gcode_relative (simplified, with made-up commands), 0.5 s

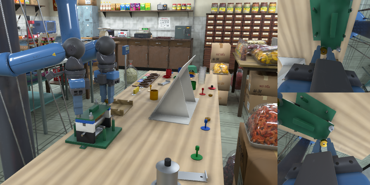R 312 -140 958, 0 0 -100, 58 -82 0, 23. L 366 8 957, 0 0 -100, -98 18 0, 23. Base. Camera 750 -898 1273, -25 93 -28, 96 27 1

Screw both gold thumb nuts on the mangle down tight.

T1 G91 G1 X0.0 Y0.0 Z0.0 A-0.2 B-0.1 C-58.3 S0.2
T2 G91 G1 X-0.5 Y0.0 Z-0.1 A0.1 B-0.4 C-58.2 S0.2
